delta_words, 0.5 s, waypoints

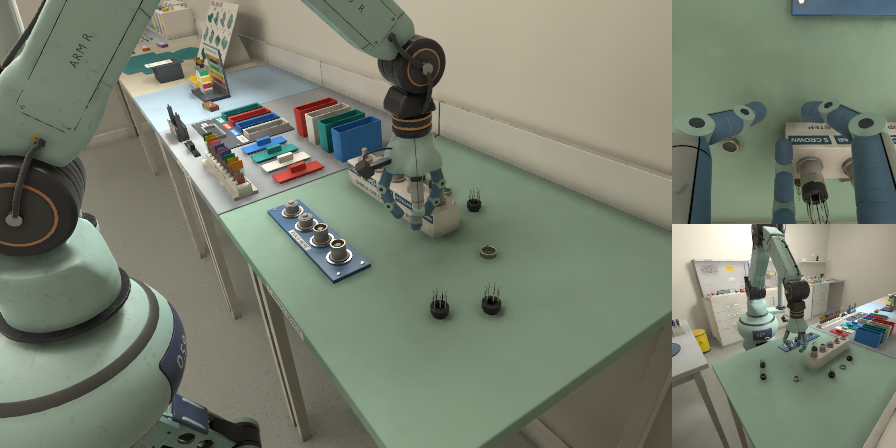R 85 419 658, 0 100 1, 0 -1 100, 37, tips 0 -27 146, 23 13 146, -23 13 146. Base. Camera 497, -6 54 84, 99 11 0

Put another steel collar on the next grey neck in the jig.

R right 112 down 32 near 29 tipaway 0 open 1t500500500i500500500m501500500
